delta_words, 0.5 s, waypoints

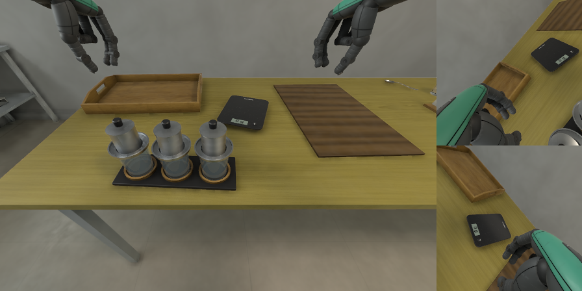R 230 114 364, 1 100 0, -34 0 94, 28, tips 14 26 125, 24 68 125, 6 68 125, -10 40 66, -21 39 59. L -234 109 361, 1 100 0, -34 1 -94, 27, tips 15 -25 125, 23 -68 126, 6 -67 126, -10 -40 66, -22 -39 59. Base. Head 0 24. Camera 528, 0 69 73, 100 0 0

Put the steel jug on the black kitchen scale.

R right 1 tipaway 0 close 1t500501500m500500500r500500499l500500500 L right 1 up 1 tipaway 0 open 1t500500500i500499500m500500500r500500499l500500499 B505351501
